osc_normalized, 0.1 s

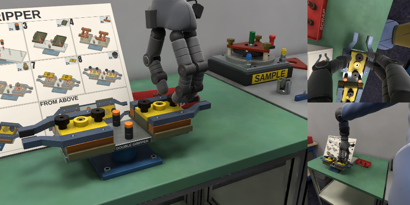R 615 13 129, -9 1 -100, -99 13 9, 40, tips 0 -32 176, 15 31 178, -15 31 178. Camera 179 495 362, 66 -65 -38, -70 -71 0

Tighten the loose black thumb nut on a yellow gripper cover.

[-0.002, 0.005, -0.008, 0.010, -0.012, 0.266, 0.58, 0.000, 0.000, 0.000, 0.000, 0.000, 0.000, 0.000, 0.000, 0.000]
